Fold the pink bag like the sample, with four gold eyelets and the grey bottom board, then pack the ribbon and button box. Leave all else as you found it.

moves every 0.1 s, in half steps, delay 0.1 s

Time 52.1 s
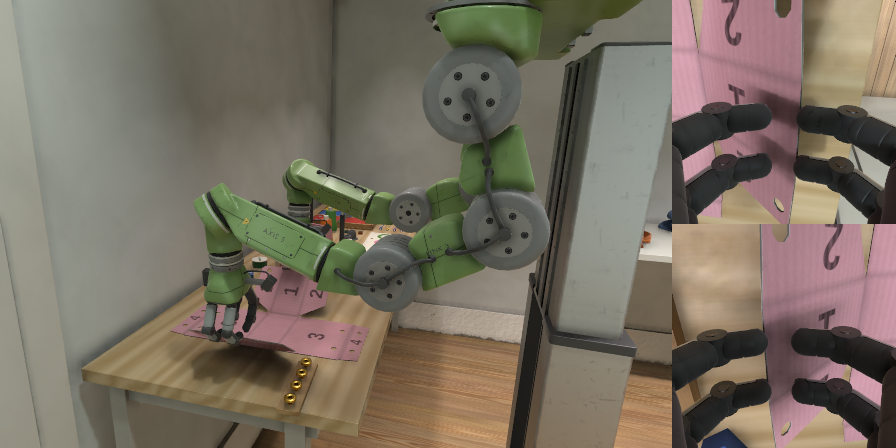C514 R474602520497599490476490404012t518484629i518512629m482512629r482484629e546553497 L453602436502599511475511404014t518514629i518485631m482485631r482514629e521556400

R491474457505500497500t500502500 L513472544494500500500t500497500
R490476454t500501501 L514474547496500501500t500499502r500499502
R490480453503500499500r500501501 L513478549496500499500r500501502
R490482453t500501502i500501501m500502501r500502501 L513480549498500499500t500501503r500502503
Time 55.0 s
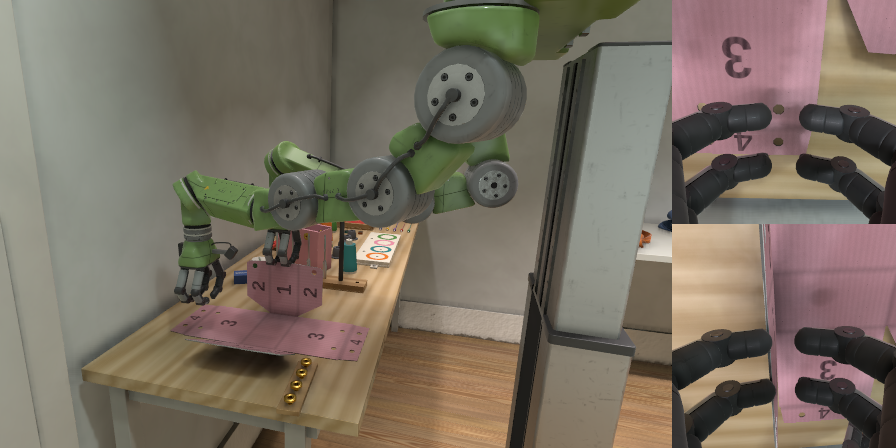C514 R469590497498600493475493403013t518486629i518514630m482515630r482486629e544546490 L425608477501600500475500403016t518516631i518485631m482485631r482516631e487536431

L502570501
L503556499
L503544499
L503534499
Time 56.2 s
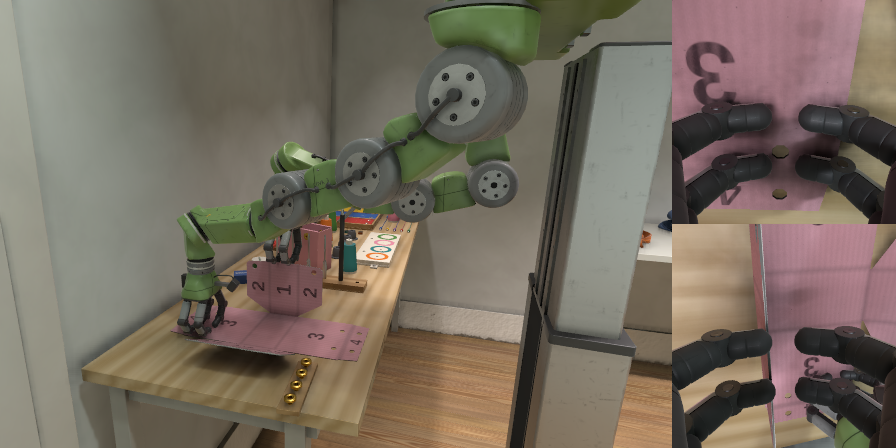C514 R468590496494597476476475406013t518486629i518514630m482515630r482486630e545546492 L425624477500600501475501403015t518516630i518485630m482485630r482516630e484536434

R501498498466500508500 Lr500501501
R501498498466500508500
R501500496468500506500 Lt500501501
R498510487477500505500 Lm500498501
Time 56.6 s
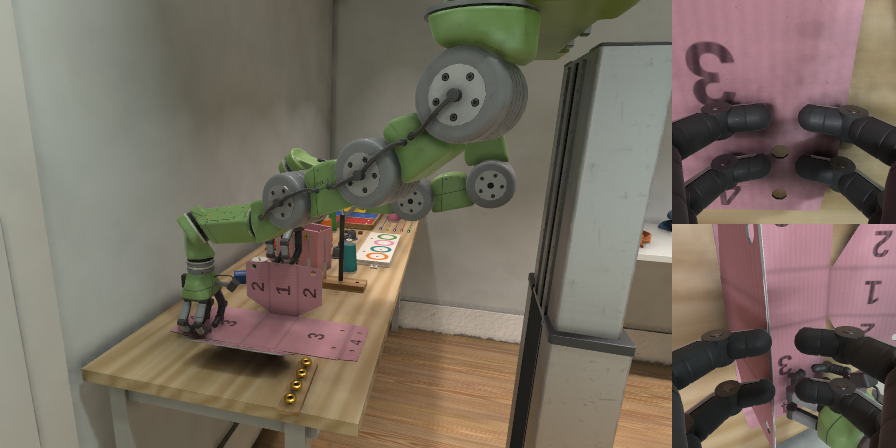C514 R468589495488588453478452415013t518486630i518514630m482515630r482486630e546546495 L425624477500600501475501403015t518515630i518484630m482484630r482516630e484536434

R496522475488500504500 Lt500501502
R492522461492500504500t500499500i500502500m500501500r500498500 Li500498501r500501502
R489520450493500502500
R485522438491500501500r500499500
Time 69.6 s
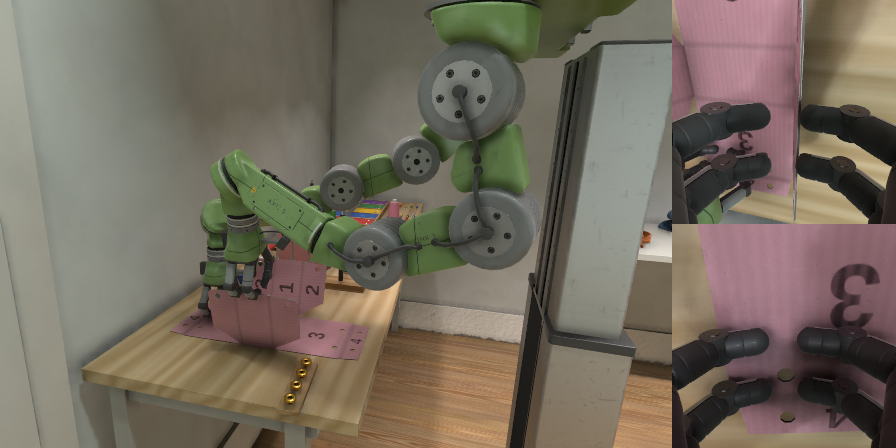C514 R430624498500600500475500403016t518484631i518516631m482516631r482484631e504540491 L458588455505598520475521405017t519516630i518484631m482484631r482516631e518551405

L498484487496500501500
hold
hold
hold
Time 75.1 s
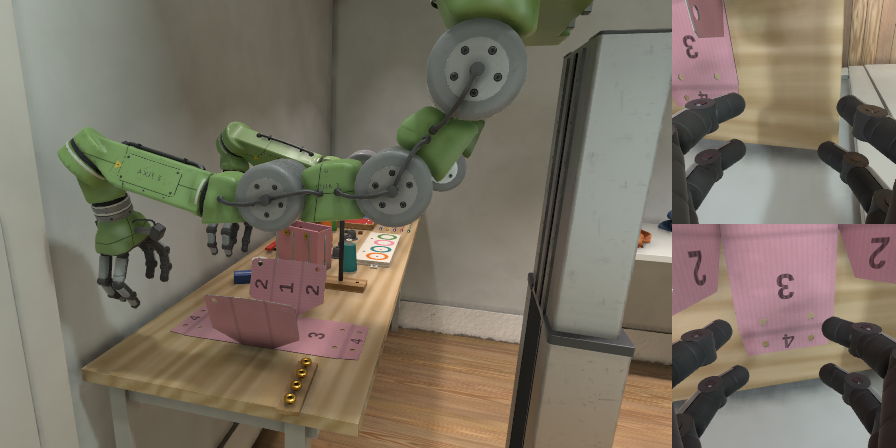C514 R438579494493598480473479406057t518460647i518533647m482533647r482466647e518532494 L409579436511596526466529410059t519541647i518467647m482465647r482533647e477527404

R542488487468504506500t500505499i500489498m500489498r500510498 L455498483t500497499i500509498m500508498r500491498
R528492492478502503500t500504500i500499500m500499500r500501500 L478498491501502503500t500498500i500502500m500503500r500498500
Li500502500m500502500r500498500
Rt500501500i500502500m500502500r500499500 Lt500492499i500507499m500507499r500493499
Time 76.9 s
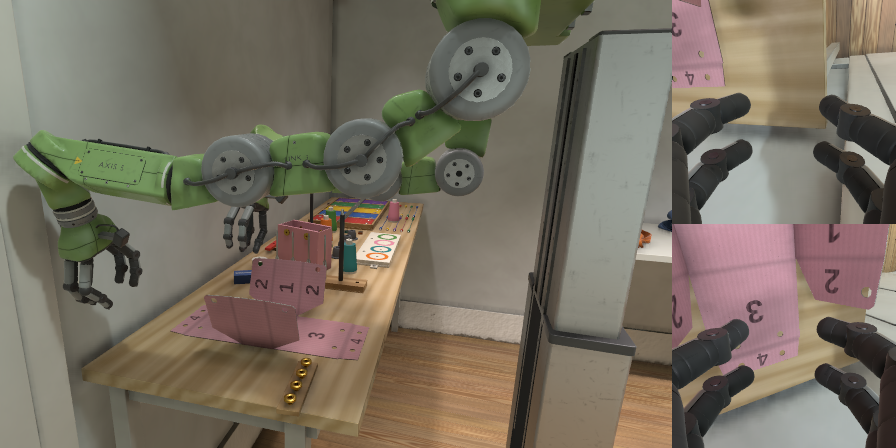C514 R446576491488591460473458413045t518469646i518530647m482530647r482470646e529535498 L399580432512595529464531412045t519531647i518470647m482469647r482530647e469519403

B468465515
B463459517
B458454519
B456451521
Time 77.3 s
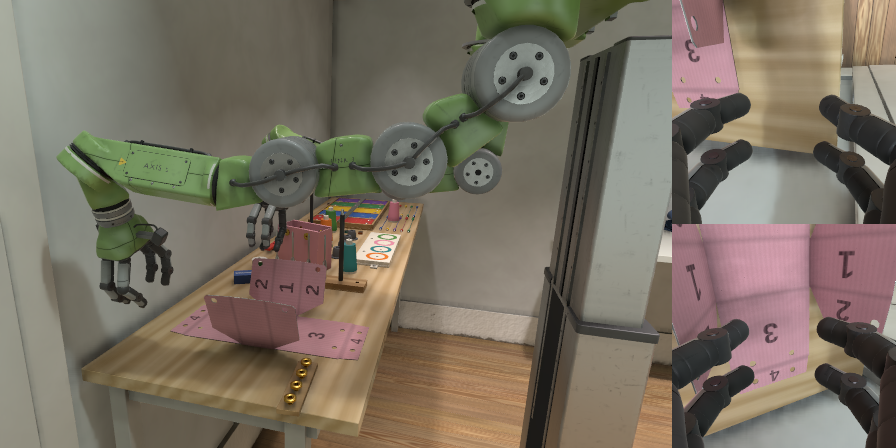C514 R461576496489591460477458412045t518469646i518530647m482530647r482470646e543535505 L416579435511595529468531410045t519531647i518470647m482469647r482530647e487520408

B456450521
B457452521
B460455519
B464459517
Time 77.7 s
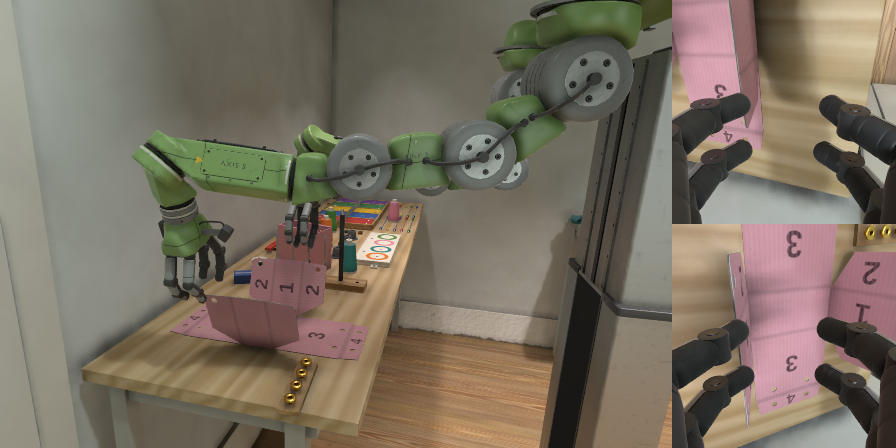C514 R481576503491591459482458411045t518469646i518530647m482530647r482470646e561535517 L440579439509595529473531409045t519531647i518470647m482469647r482530647e512519417

B469465514
B476474511
B484483508
B493492504
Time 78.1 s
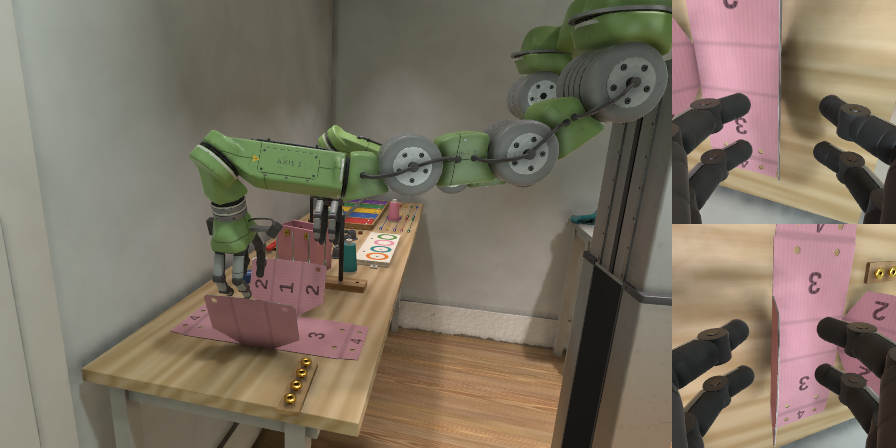C514 R496576510493591458486458410045t518469646i518530647m482530647r482470646e575535527 L458579445507595529477530407045t519531647i518470647m482469647r482530647e530519425

hold
hold
hold
hold
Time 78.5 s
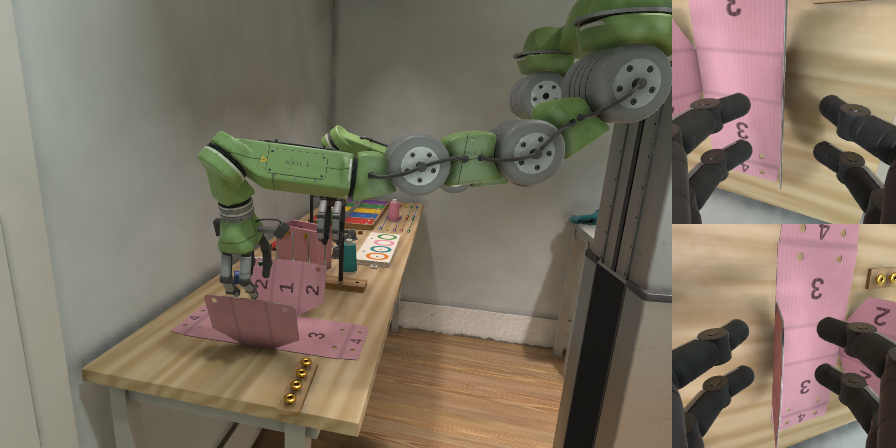C514 R497576510494591459486458410045t518469646i518530647m482530647r482470646e576535528 L459579444507595530478531407045t519531647i518470647m482469647r482530647e532519426

hold
hold
L506498502
hold
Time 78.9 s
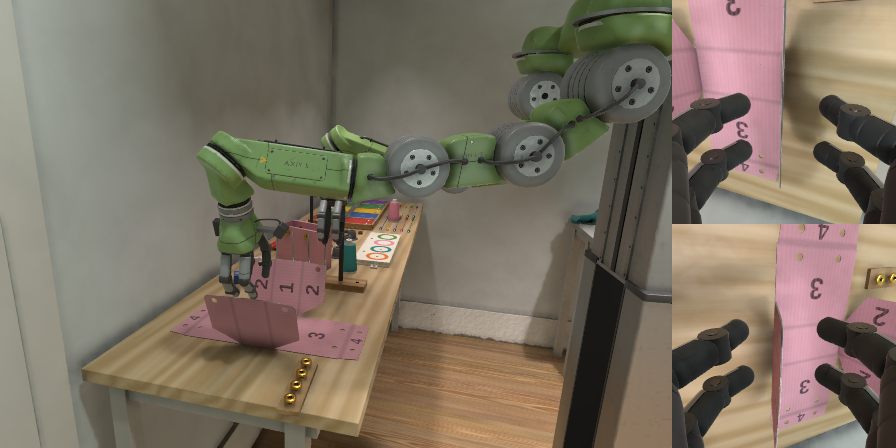C514 R497576510493591459487458410045t518469646i518530647m482530647r482470646e577535528 L459579444507595530478531407045t519531647i518470647m482469647r482530647e533519426

hold
hold
L508528509t500496500i500504500m500504500r500496500
L511554518502502501500t500495500i500505500m500505500r500495500
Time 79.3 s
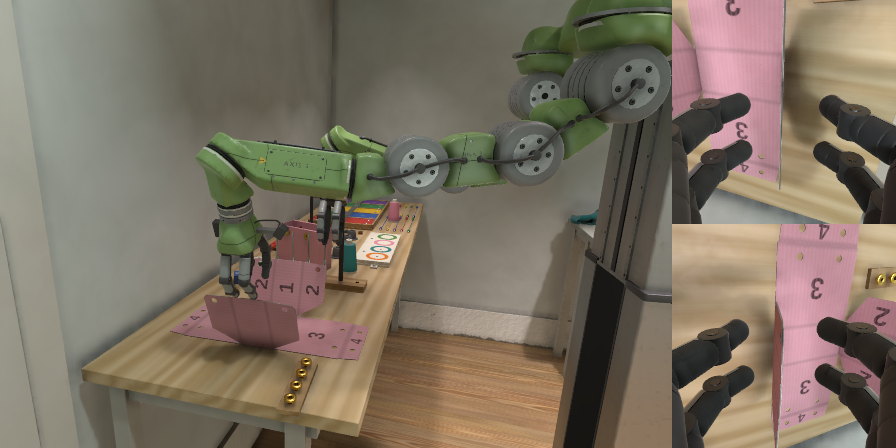C514 R497576510494591459486458410045t518469646i518530647m482530647r482470646e577535528 L459580444507595530478531407045t519531647i518470647m482469647r482530647e532519426

L510558520t500495500i500505500m500505500r500495500
L506542515t500495500i500505500m500505500r500495500
L506524508t500495500i500505500m500505500r500495500
Lt500495500i500505500m500505500r500495500
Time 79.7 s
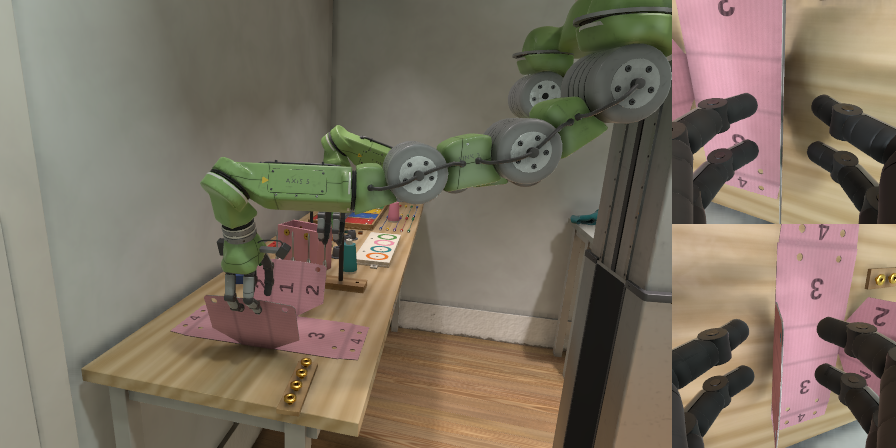C514 R497576510494591459486458410045t518469646i518530647m482530647r482470646e577535528 L460591448508595531477532408034t519525646i518475647m482474646r482525646e532522427

Lt500495500i500505500m500505500r500495500
Lt500495500i500505500m500505500r500495500
Lt500495500i500505500m500505500r500495500
Lt500495500i500505500m500505500r500495500
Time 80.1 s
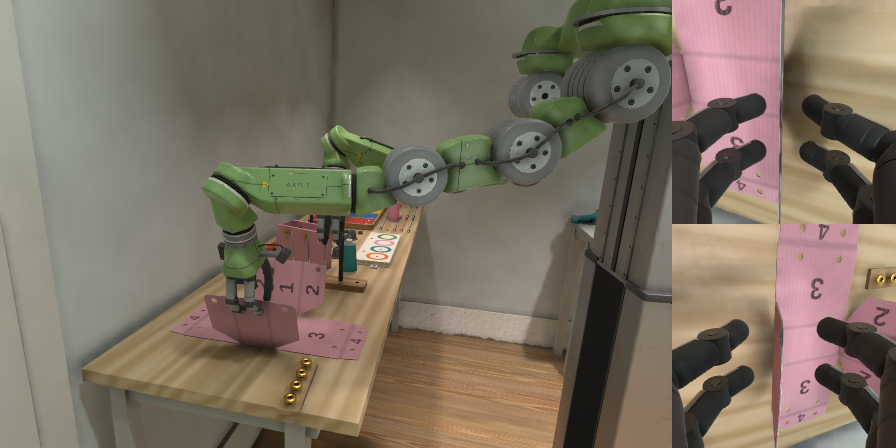C514 R497576510494591459486458410045t518469646i518530647m482530647r482470646e577535528 L460592448508595531477531408022t519518646i518481647m482480646r482519647e533523427

L504498501t500495500i500505500m500505500r500495500
Lt500495500i500505500m500505500r500495500
Lt500495500i500505500m500505500r500495500
Lt500495500i500505500m500505500r500495500
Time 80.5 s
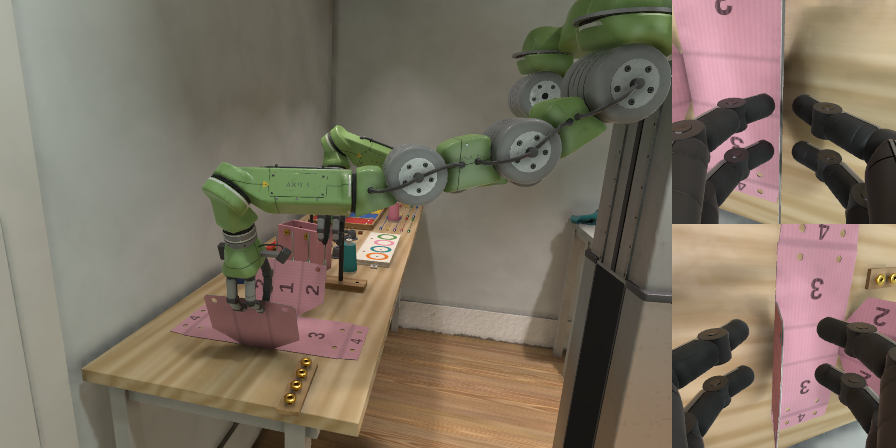C514 R497576510494591459486458410045t518469646i518530647m482530647r482470646e577535528 L460592448508595531477531408010t519512646i518486647m482486647r482513647e533523427

Lt500495500i500505500m500505500r500495500
Lt500495500i500505500m500505500r500495500
Lt500499500i500505500m500505500r500495500
Lt500494497i500509496m500509496r500492496
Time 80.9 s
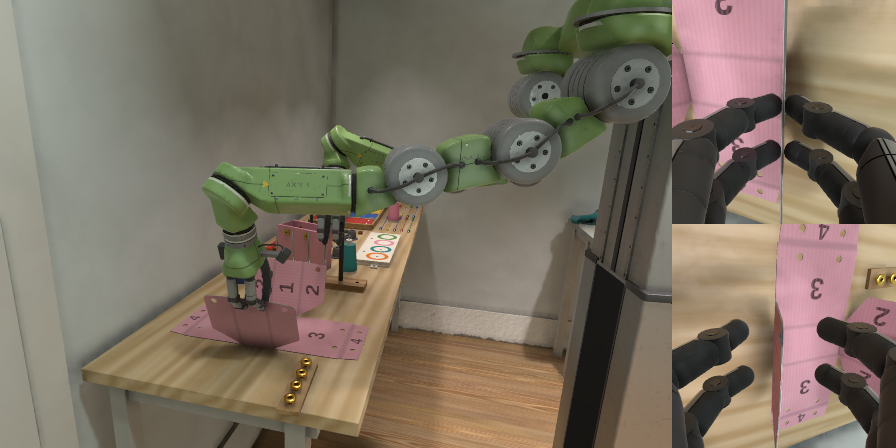C514 R497576510494591459486458410045t518469646i518530647m482530647r482470646e577535528 L460592448508595531477531408000t519507647i518491647m482491647r482508647e533523427

Lt500482490i500526485m500525485r500475485
Lt500471481i500539471m500538472r500462471
Lt500469478i500541467m500540468r500459467
L506496502t500470479r500460468
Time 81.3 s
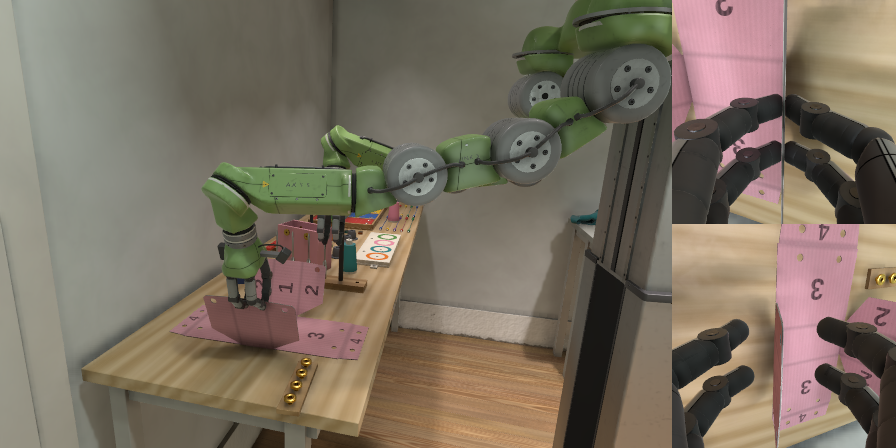C514 R497576510494591459486458410045t518469646i518530647m482530647r482470646e577535528 L460592448508595531477531408000t519505646i518494646m482494646r482505645e533523427

L516494508497498501500t500471480m500539469r500461469
L529494514493498502500
L541494518491498503500
L542492520491498503500
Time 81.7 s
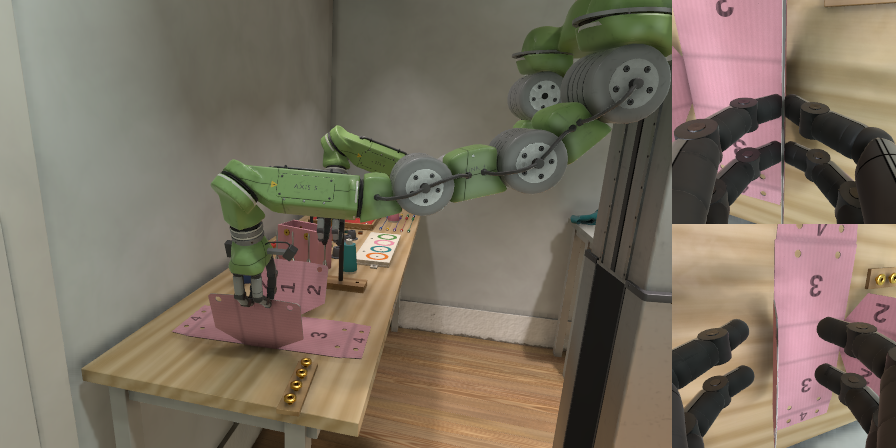C514 R497576510494591459486458410045t518469646i518530647m482530647r482470646e577535528 L463591450506596528478528407000t519505645i518494646m482494645r482505645e536527429

L543494523489498501500
L541494522489496501500
L539496521491496501500
L538496519491498501500
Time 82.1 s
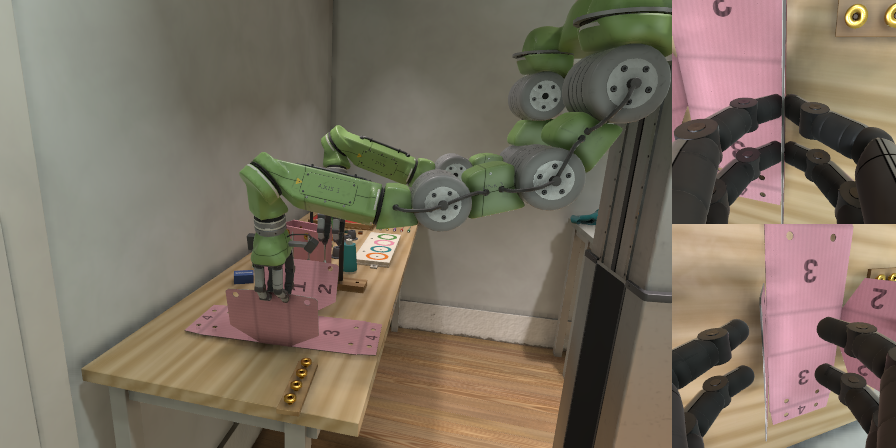C514 R497576510494591459486458410045t518469646i518530647m482530647r482470646e577535528 L472590454504598520480521404000t519505645i518494646m482494645r482505645e545535432

L537496521491500501500
L537496521491498501500
L539498521491498501500
R501500498 L537498521489498501500
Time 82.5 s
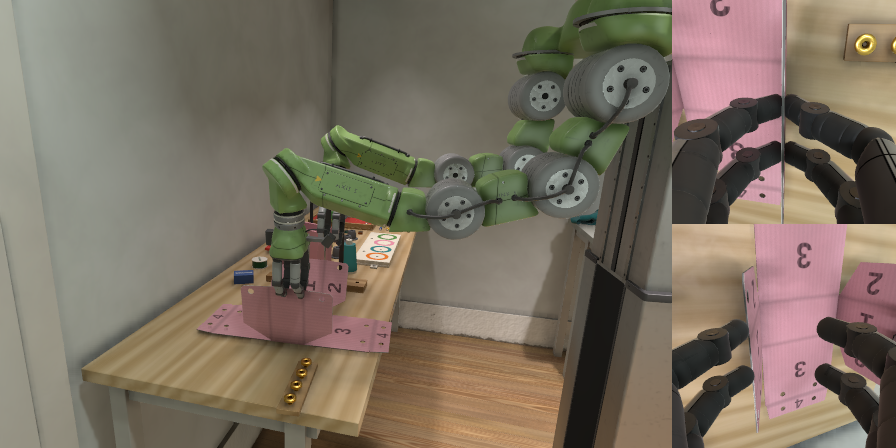C514 R497576510494591459486458410045t518469646i518530647m482530647r482470646e576535528 L479590458502599514481514403000t519505645i518494646m482494645r482505645e553539435

R486504485497500503500 L539498521489498501500
R468512468491500508500 L539498521489498501500
R447520449487498513500 L539500521491498501500
R435524436485498514500 L537502523491498501500
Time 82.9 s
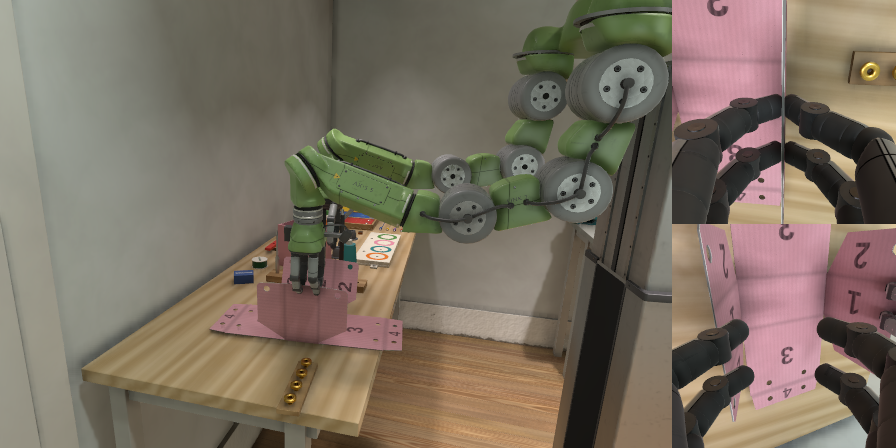C514 R492578506491589455488454412045t518469646i518530647m482530647r482470646e574536528 L487589462501600506483506402000t519505645i518494646m482494645r482505645e559542438

R428526430482500515500 L534506520491498501500
R433524434482500515500 L529508514492498499500
R459514459489500513500 L520506509
R486504485
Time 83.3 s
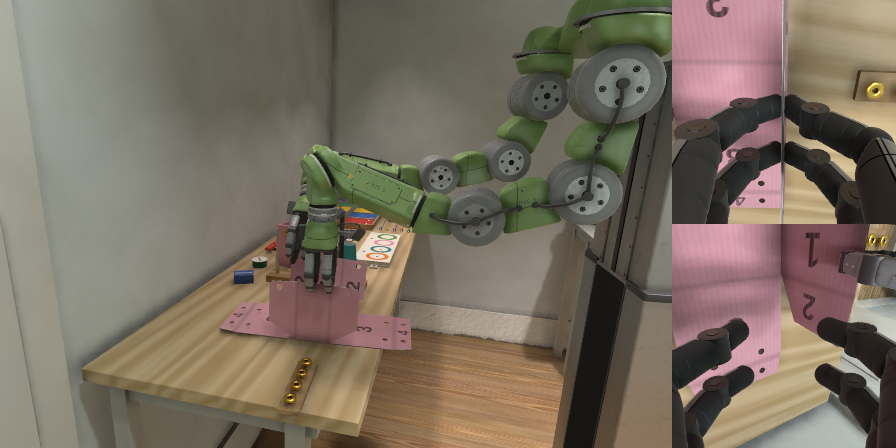C514 R477583492484582445494443418045t518469646i518530647m482530647r482470646e566536525 L493590466499600500484500401000t519505645i518494646m482494645r482505645e565543441

hold
hold
R470510471492500506500
R440522438485500512500 Li500541467m500539470r500462471
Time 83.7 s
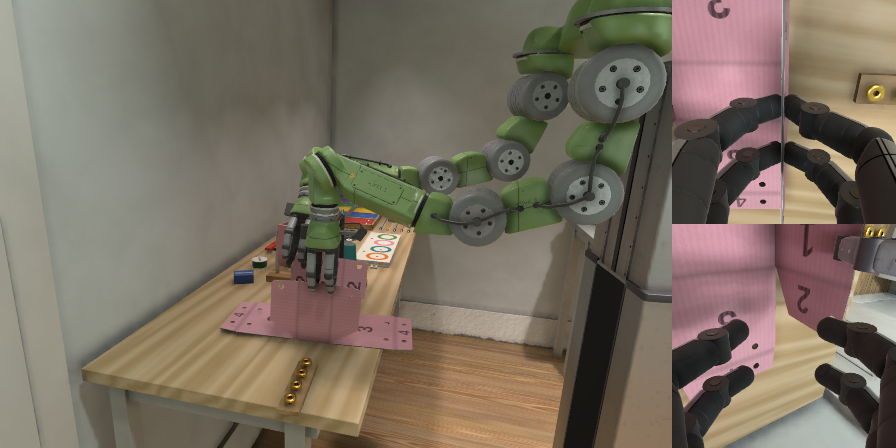C514 R477583491482581444495443418045t518469646i518530647m482530647r482470646e565537525 L494590466499600500484500401000t519505645i518494646m482494645r482505645e566544441

R442524422489500515500
R461524422495500515500
R481532443500502513500
R496540473
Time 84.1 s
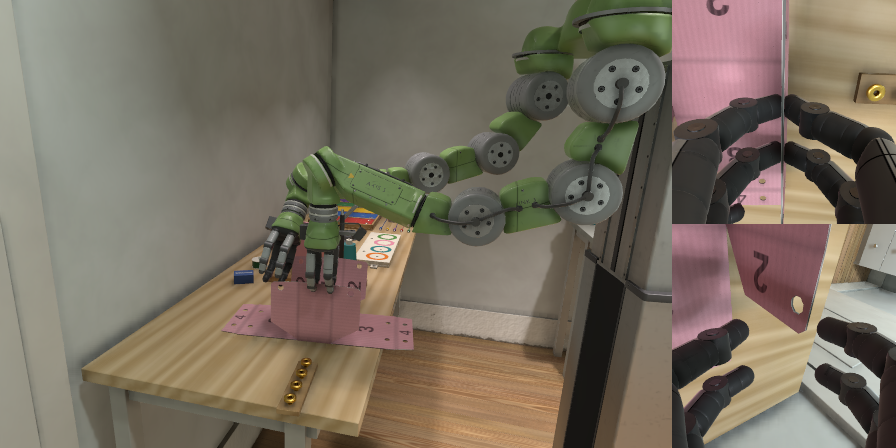C514 R464589475475575438501437423045t518469646i518530647m482530647r482470646e558534520 L493590466500600500484500401000t519505645i518494646m482494645r482505645e565543441

R503538505499500502500
R504526527497500497500
R507516542496500494500
R516510547494500492500
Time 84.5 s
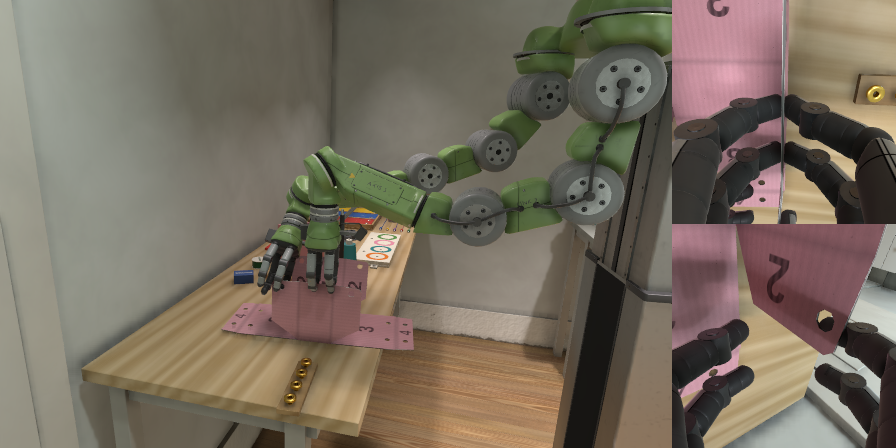C514 R464596476474574438501436423045t518469646i518531647m482530647r482470646e557535520 L494590466500600500484500401000t519505645i518494646m482494645r482505645e565543441

R527508547495500490500
R536506539495498490500
R544506532493498489500i500496499 L503506497500498500500
R550506521493498489500i500495499 L503506497
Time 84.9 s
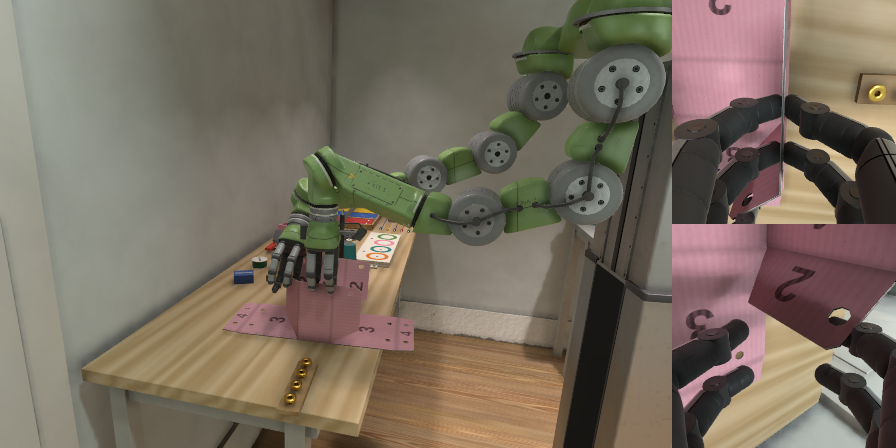C514 R470598486480573435497433426048t518469646i518533647m482530647r482470646e558536524 L494590466500600500484500401000t519505645i518494646m482494645r482505645e565543441

R554506509493498489500
R553504499493500489500i500496500
R551504487491500489500i500496500
R546502482493498489500
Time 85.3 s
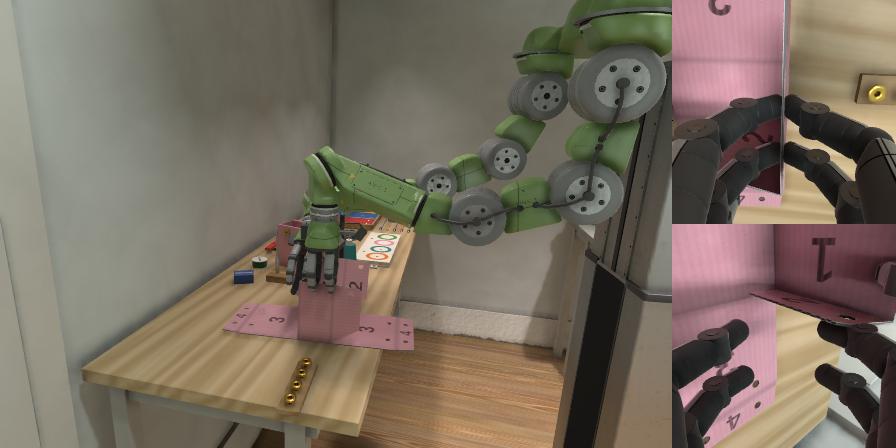C514 R481599487485571431491430429044t518469646i518530646m482530647r482470646e565542526 L494590466500600500484500401000t519505645i518494646m482494645r482505645e566543441

R530502485496498494500
R513500494i500501500
Ri500501500
Ri500502500
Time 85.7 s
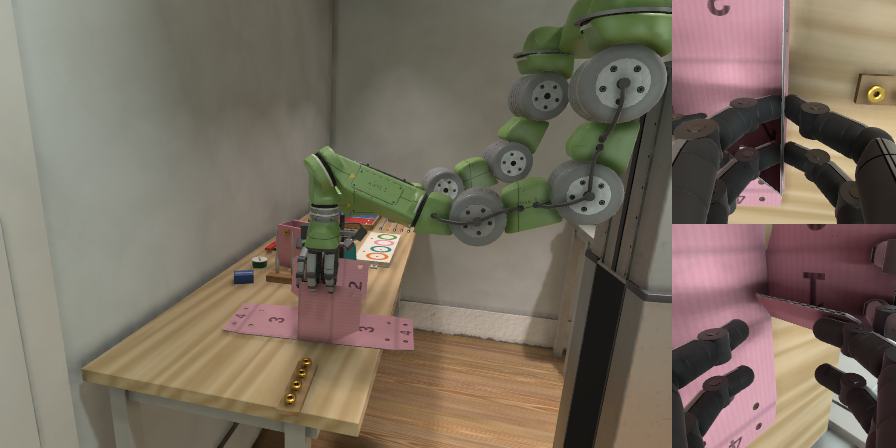C514 R486600485488570429489428431042t518469646i518527646m482530647r482470646e570544526 L494590466500600500484500401000t519505645i518494646m482494645r482505645e565544441

Ri500502500
Ri500503500
hold
Ri500504501
hold
Ri500504501
hold
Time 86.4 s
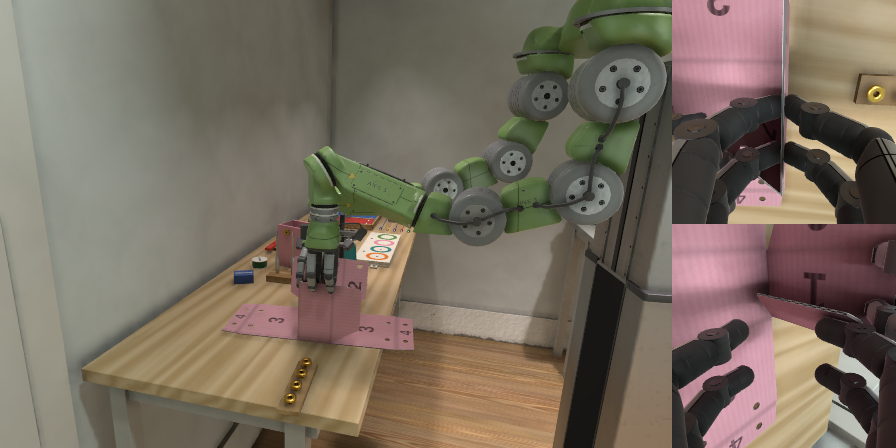C514 R486600485488569429489428431044t518469646i518529646m482530647r482470646e570544526 L494590466500600500484500401000t519505645i518494646m482494645r482505645e565543441

R498498499
R483496507503500503500i500504500
R465496516506500508500
R457496515507500511500
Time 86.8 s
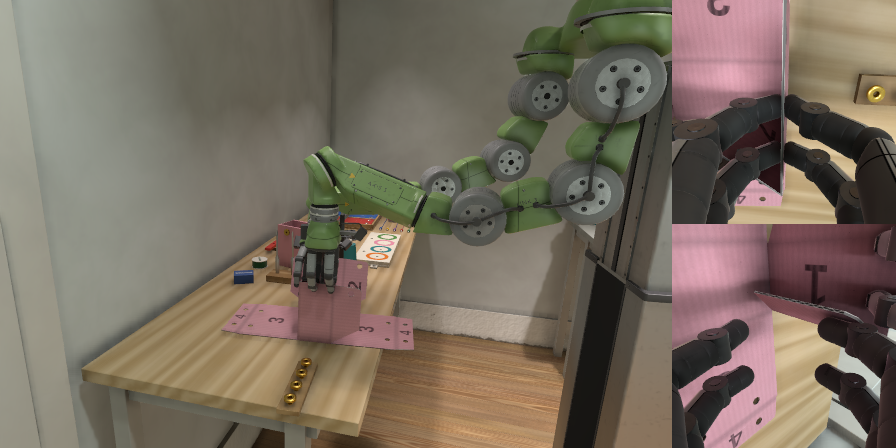C514 R483599486487570430490429431046t518469646i518531647m482530647r482470646e568544526 L494590466500600500484500401000t519505645i518494646m482494645r482505645e565543441

R458496507506500508500
R460494499506502508500
R466490495506502508500i500499500 Li500541466r500462472
R475478492506500508500i500498500
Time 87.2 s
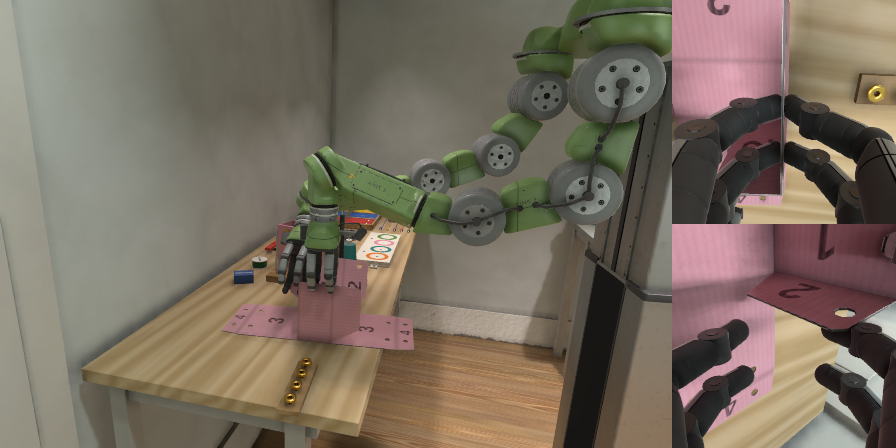C514 R474599487483572433495431428048t518469646i518533647m482530647r482470646e561539526 L494590466500600500484500401000t519505645i518494646m482494645r482505645e565543441

R482460492504500506500
R491450495i500498500
R497448497
R503466499
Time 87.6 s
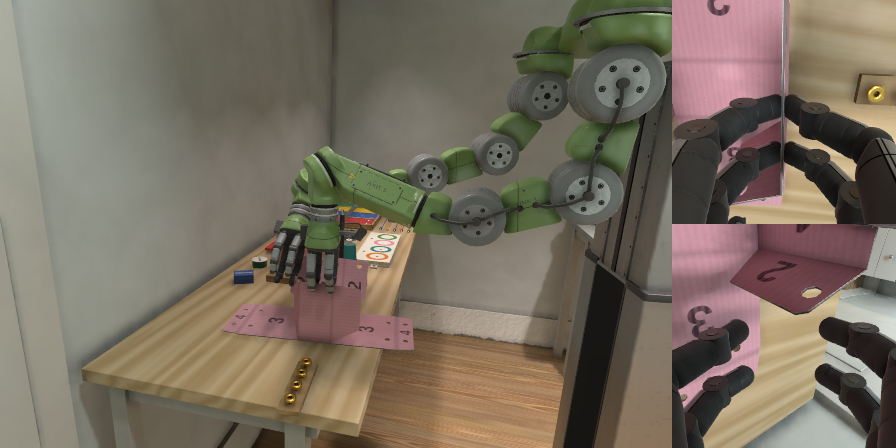C514 R470591486481573435497433426046t518469646i518531647m482530647r482470646e559536525 L494590466500600500484500401000t519505645i518494646m482494645r482505645e565543441

hold
hold
hold
hold
R521496507503500505500 L504504495501500498500t500477486i500534477m500531480r500470481
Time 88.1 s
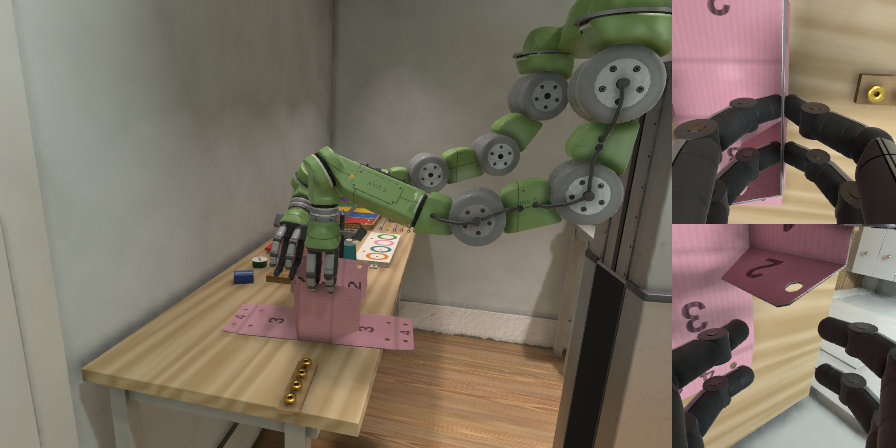C514 R470588486481573434497433426045t518469646i518531647m482530647r482470646e559535525 L494590466500600500484500401000t519505645i518494646m482494645r482505645e565543441

R542492514505502510500 L503504491503500497500t500492496i500513494m500512495r500489495
R565490521506502513500 L503504484511500497500t500501500i500500501m500500501r500500501
R579486522506500515500 L503504478518500497500t500501500i500499500m500499500r500501500
R587488516504500512500 L500504468522500497500t500501499i500499499m500499499r500501499
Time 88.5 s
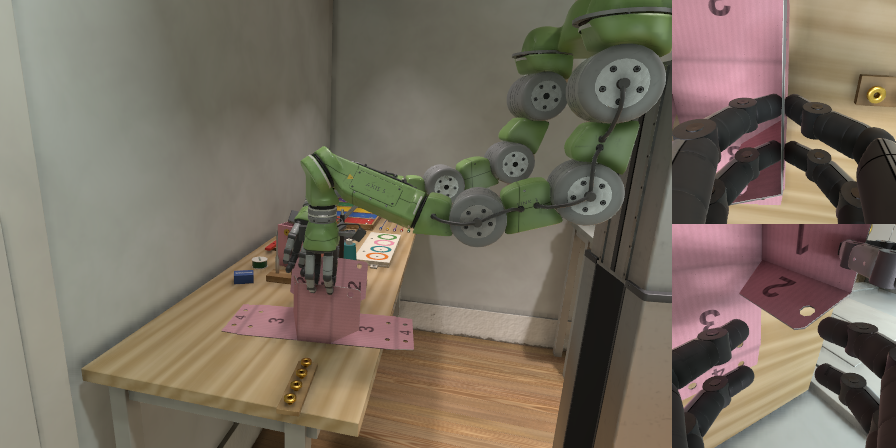C514 R479586490475574438501436423045t518469646i518531647m482530647r482470646e570542526 L493590464501600505485505401000t519507646i518492647m482492646r482507646e565543440

R588492508504500508500 L497506463527500496500t500502500i500499499m500499499r500501499
R587496497503500505500 L493506464527500496500t500506500i500495500m500495500r500505500
R584500488 L490504472522500497500t500510500i500491500m500491500r500510500
R578506473 L482502484513500498500t500508501i500493501m500492501r500509501
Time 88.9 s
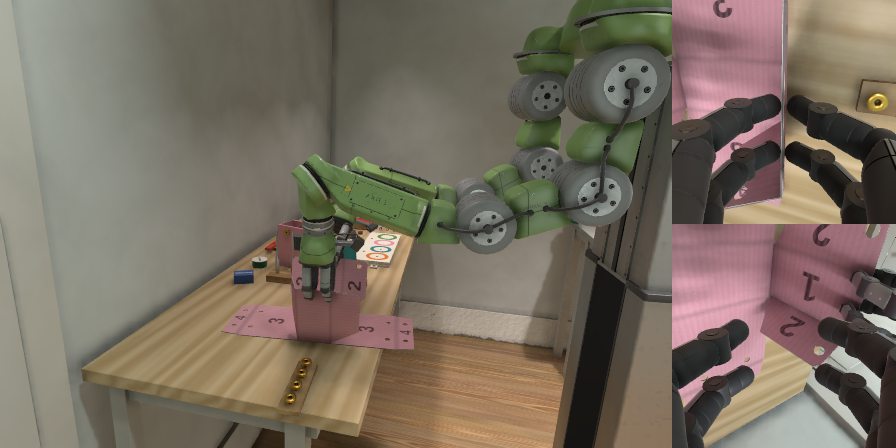C514 R497585491469574440504438422045t518469646i518531647m482530647r482470646e590551525 L492591458504597523485523404006t519511646i518489646m482489646r482510646e565544433

R572510461498498499500e535508495 L476500496506500500500t500504501i500496500m500496501r500505501e470498494
R562514445 L472498503
R549518434 L476498509496500501500
R537518426 L487494519487500502500
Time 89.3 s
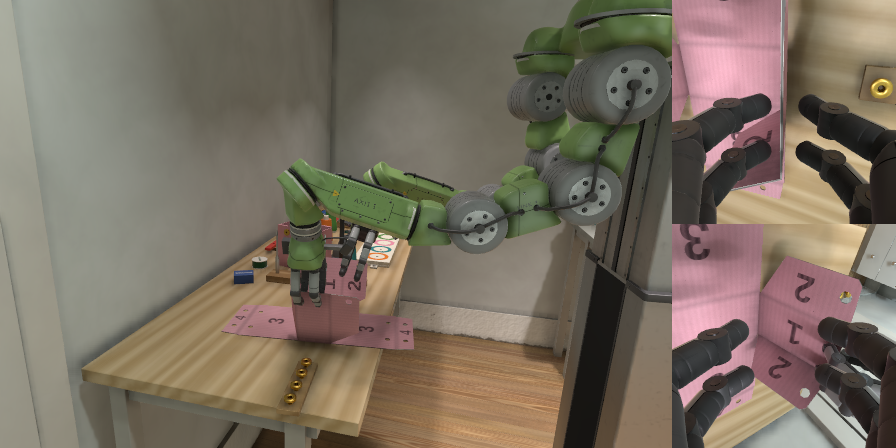C514 R511587481470574440504438422045t518469646i518531647m482530647r482470646e605554523 L487592457505596527485527405018t519517647i518483646m482483647r482517646e561544431

R527518425 L501494528480500504500
R514514437 L506494534475500504500
R503510453 L506496532475500504500
R498502474 L506498521484500503500
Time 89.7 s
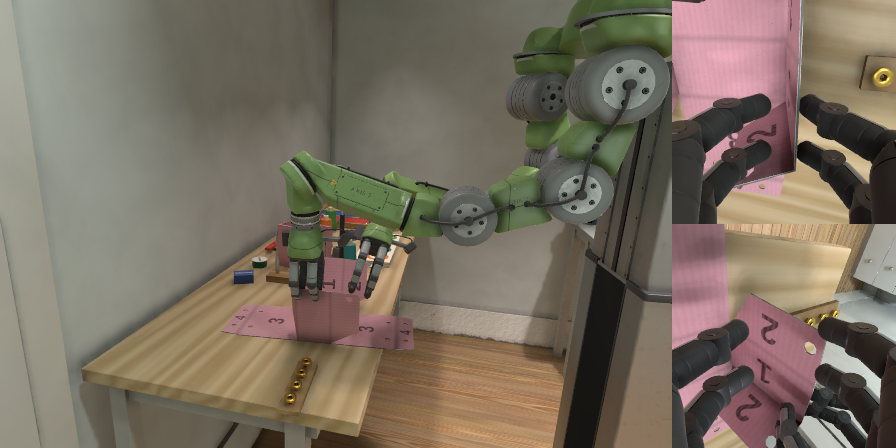C514 R515591466470574440504438422045t518469646i518531647m482530647r482470646e609556521 L486591463503599512484513402018t519517647i518483646m482483647r482517647e559542437

R499500491
L502498501
hold
hold
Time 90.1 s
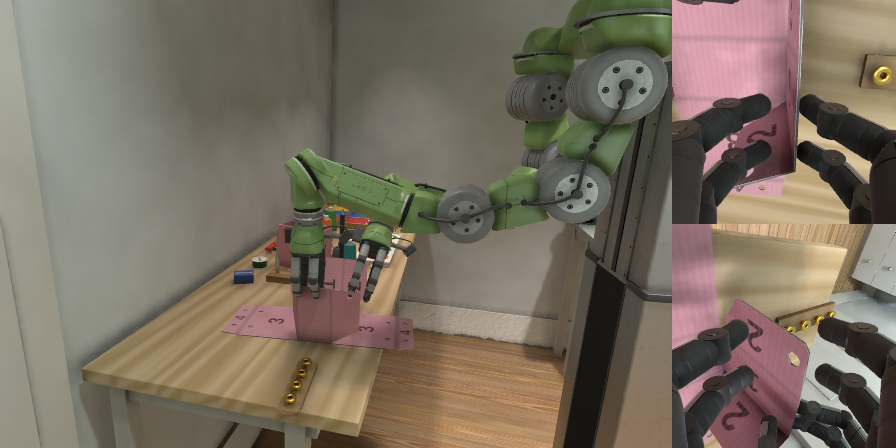C514 R514591464470574439504438422045t518469646i518531647m482530647r482470646e608556520 L487591464502600508484508402018t519517647i518483646m482483647r482517647e559542439

hold
L504498499
hold
R502498501502500501500
hold
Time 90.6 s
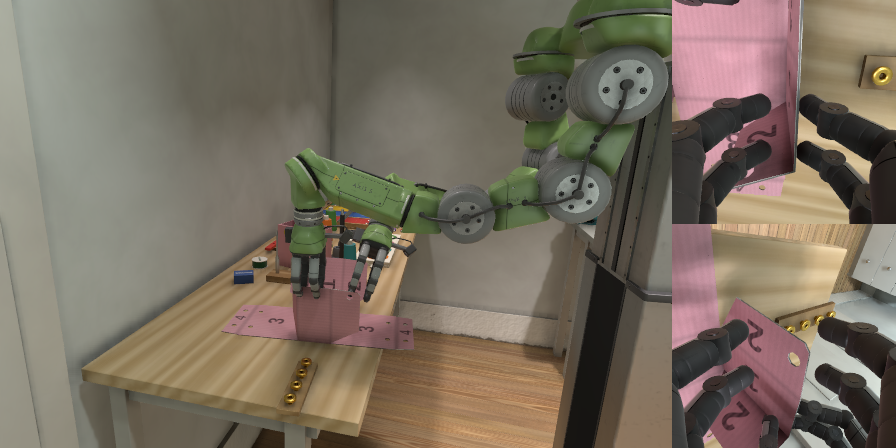C514 R514591464470574439504437422045t518469646i518531647m482530647r482470646e608556520 L487591464502600508484508402018t519517647i518483646m482483647r482517647e559542439

hold
hold
Lt500495500i500504500m500505500r500495500
hold
Lt500495500i500504500m500506500r500495500
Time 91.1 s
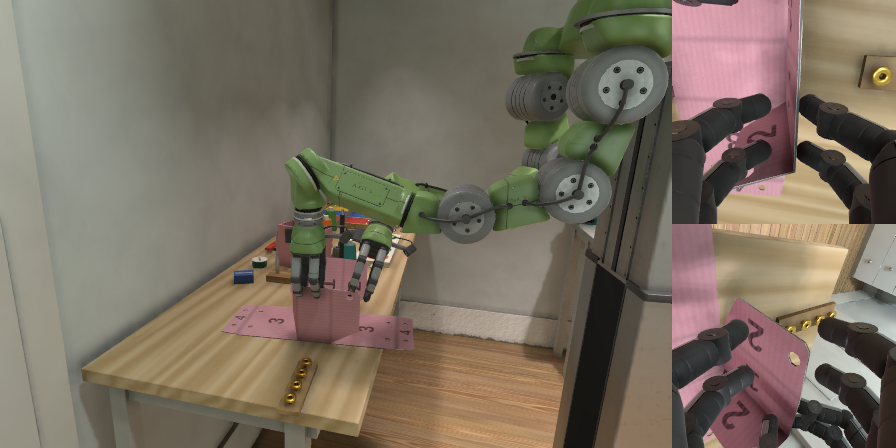C514 R514591464470574440504438422045t518469646i518531647m482530647r482470646e608556520 L487591464502600508484508402016t519516647i518484646m482484647r482516647e559542439

Lt500495500i500504500m500506500r500495500
Lt500495500i500504500m500506500r500495500
Lt500495500i500504500m500506500r500495500
Lt500495500i500504500r500495500
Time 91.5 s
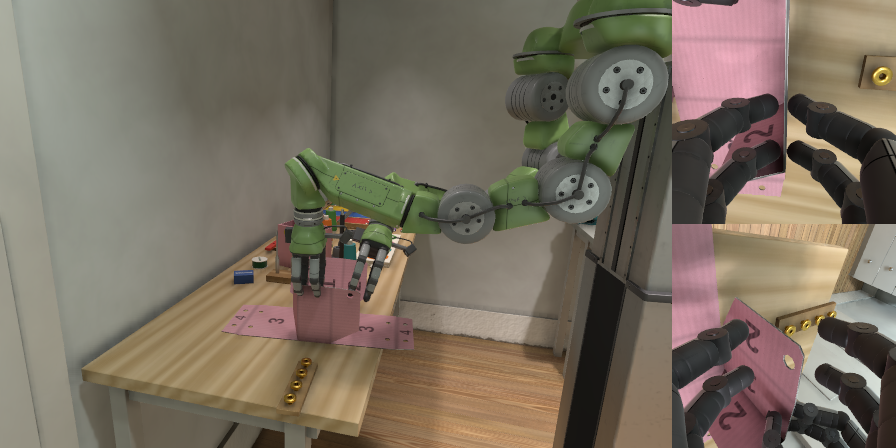C514 R514591464470574440504438422045t518469646i518531647m482530647r482470646e608556520 L487591464502600508484508402004t519509647i518489646m482491647r482510647e559542439

Lt500499500i500504500m500501499r500495500
Lt500498499i500501500m500504499r500498499
Lt500487493i500518491m500521489r500481490
Lt500475485i500533478m500536476r500466477
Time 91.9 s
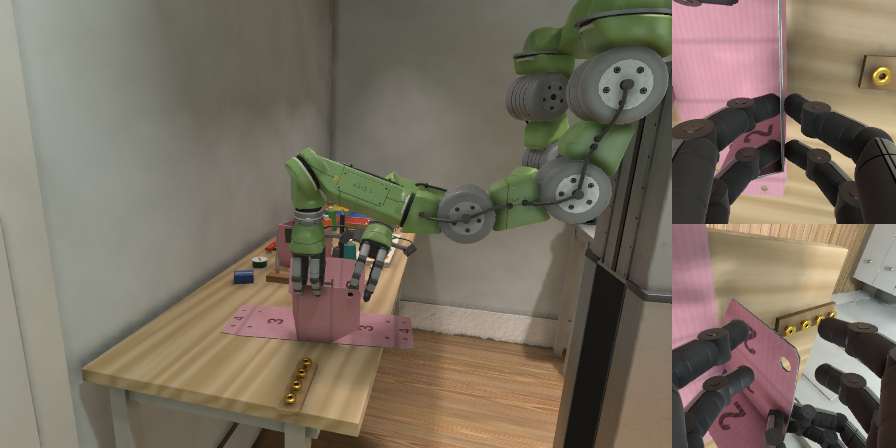C514 R514591464470574440504438422045t518469646i518531647m482530647r482470646e608556520 L487591464502600508484508402000t519507647i518491647m482492648r482507648e559542439

Lt500469478i500542467m500544464r500457465
Li500541468r500458466
Lr500459467
Lt499471480
hold
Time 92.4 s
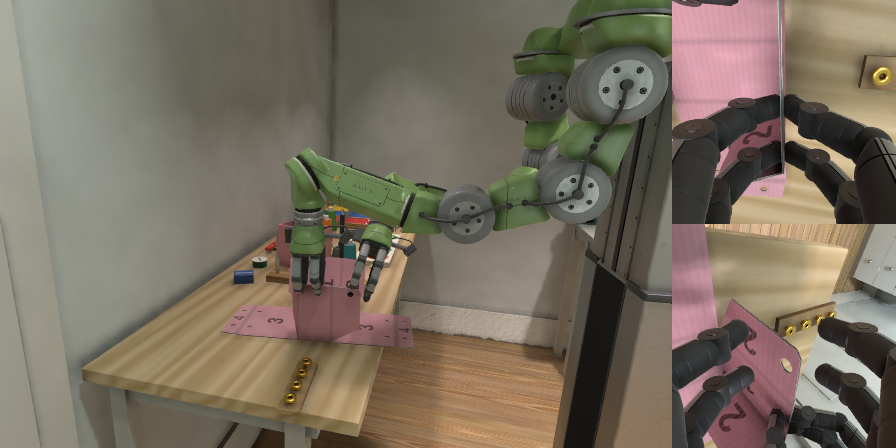C514 R514591464470574440504438422045t518469646i518531647m482530647r482470646e608556520 L487591464502600508484508402000t519504645i518493646m482495646r482506646e559542439

R502512501 L503498503497500501500
R503534503 L503498509491500501500
R505542510 L504498514489500501500
R507530523497500501500 L504498514489500501500
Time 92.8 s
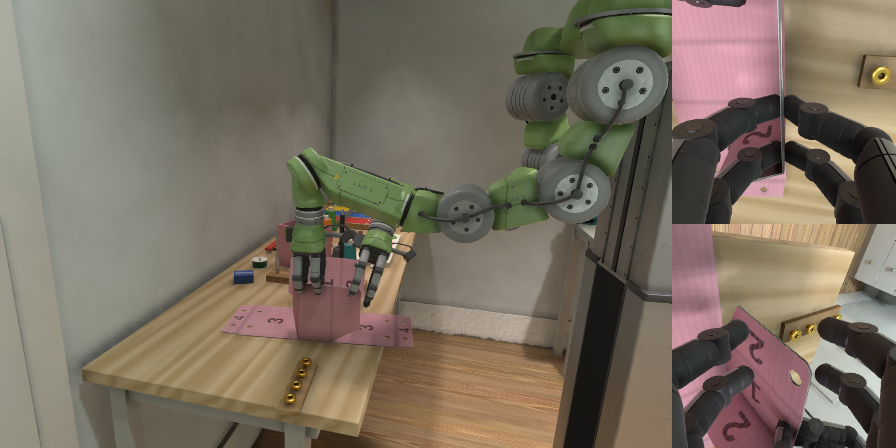C514 R515596465470574440504438422045t518469646i518531647m482530647r482470646e608557520 L487591465501600504484504401000t518504646i518493646m482495646r482506646e559542440

R509518537 L505500510493500502500
R508508545497500501500 L504506506
R501504547
R489504545498498499500 L503504497
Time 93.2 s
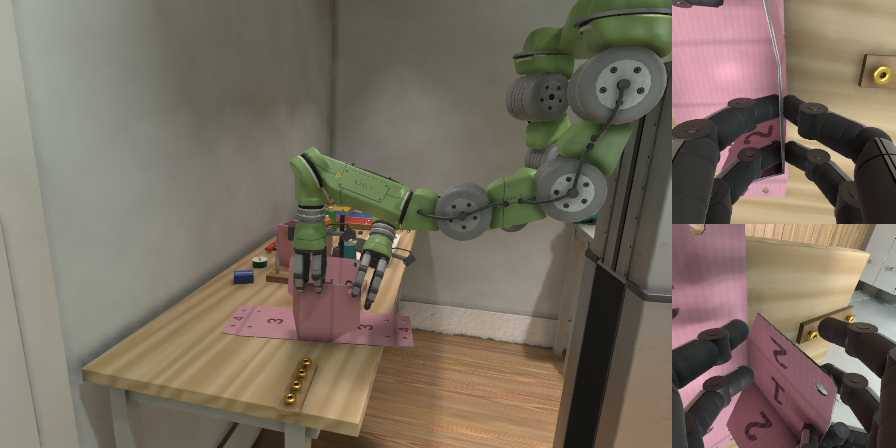C514 R516599473470573438505437423045t518469646i518531647m482532647r482470646e611558522 L487591467500600500485501401000t518504645i518493646m482495646r482506646e559541442

R477506543496498499500m500497499 L501504496
R468506538496500501500m500496499
R463506530m500494499
R457502522497500501500
